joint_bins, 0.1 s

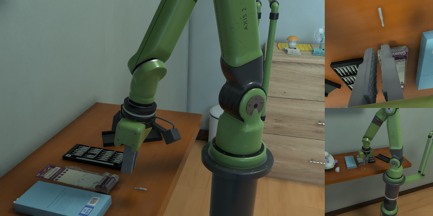R joints -43 8 143 -29 26 55, 216 157 32, 21 0 -98, -3 100 0, 9. Camera -25 702 431, 26 -88 -39, -96 -28 -1

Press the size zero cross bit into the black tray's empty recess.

122 132 131 118 122 147 24
